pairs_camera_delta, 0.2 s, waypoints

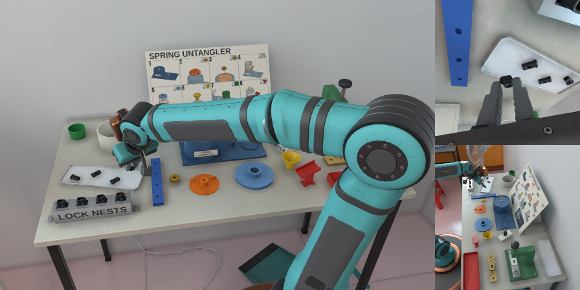R -247 56 1087, -31 47 82, -78 37 -50, 16. Base. Camera 771, 0 -80 -60

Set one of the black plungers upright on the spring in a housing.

position x=-2 y=+2 z=-37 rotation rx=-21.0 ry=+15.6 rz=-5.9 grip=-6
